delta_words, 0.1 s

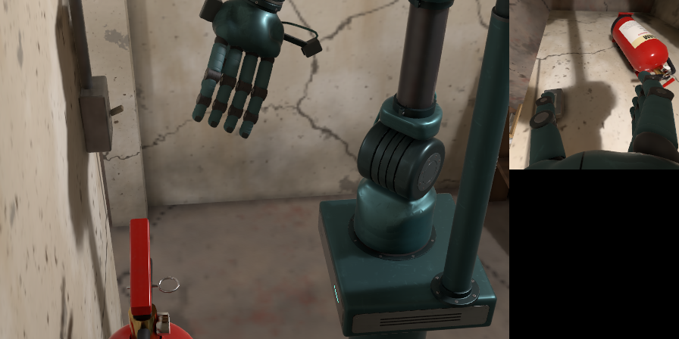R -55 647 1015, -41 88 -25, 18 -19 -97, 126, tips 0 -76 145, 35 74 147, 12 74 147, -12 74 147, -35 74 147. Camera 1944, 0 61 80, 100 0 0

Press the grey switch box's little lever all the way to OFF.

R left 48 down 21 away 16 tipaway 2 cw 1 tipleft 10
